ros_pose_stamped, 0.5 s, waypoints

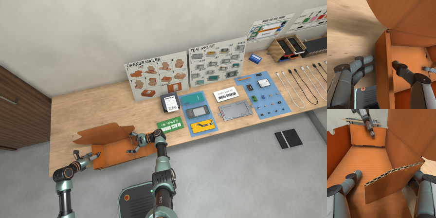R 491 -85 22, 11 93 -34, 99 -6 16, 87, tips 0 -53 145, 12 52 147, -12 51 147. L 464 127 49, 45 -33 -83, -6 -94 34, 41, tips 0 32 146, 12 -27 146, -12 -26 147. Base. Camera 221 -301 1094, 39 -7 -92, -24 -97 -3
right_pose: {position: {x: 0.4914, y: -0.0854, z: 0.0221}, orientation: {x: -0.563, y: -0.594, z: -0.459, w: 0.346}}
right_gripper: {position: 0.0871}
right_thumb: {thumb_x: 0.0000, thumb_y: -0.0527, thumb_z: 0.1455}
right_index: {index_x: 0.0115, index_y: 0.0516, index_z: 0.1466}
right_middle: {middle_x: -0.0115, middle_y: 0.0515, middle_z: 0.1467}
left_pose: {position: {x: 0.4637, y: 0.1274, z: 0.0494}, orientation: {x: 0.956, y: 0.010, z: 0.232, w: 0.177}}
left_gripper: {position: 0.0410}
left_thumb: {thumb_x: 0.0000, thumb_y: 0.0316, thumb_z: 0.1461}
left_index: {index_x: 0.0115, index_y: -0.0267, index_z: 0.1463}
left_middle: {middle_x: -0.0115, middle_y: -0.0263, middle_z: 0.1468}
base: {forward: 0.0000, left: 0.0000, turn_left: 0.000}

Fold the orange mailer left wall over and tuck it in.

right_pose: {position: {x: 0.4904, y: -0.0860, z: 0.0138}, orientation: {x: -0.560, y: -0.603, z: -0.463, w: 0.330}}
right_gripper: {position: 0.0855}
right_thumb: {thumb_x: 0.0000, thumb_y: -0.0532, thumb_z: 0.1458}
right_index: {index_x: 0.0115, index_y: 0.0472, index_z: 0.1467}
right_middle: {middle_x: -0.0115, middle_y: 0.0511, middle_z: 0.1466}
left_pose: {position: {x: 0.4826, y: 0.1290, z: 0.0494}, orientation: {x: 0.911, y: -0.053, z: 0.378, w: 0.160}}
left_gripper: {position: 0.0243}
left_thumb: {thumb_x: 0.0000, thumb_y: 0.0252, thumb_z: 0.1449}
left_index: {index_x: 0.0115, index_y: -0.0269, index_z: 0.1463}
left_middle: {middle_x: -0.0115, middle_y: -0.0268, middle_z: 0.1461}
base: {forward: 0.0002, left: 0.0003, turn_left: 0.001}
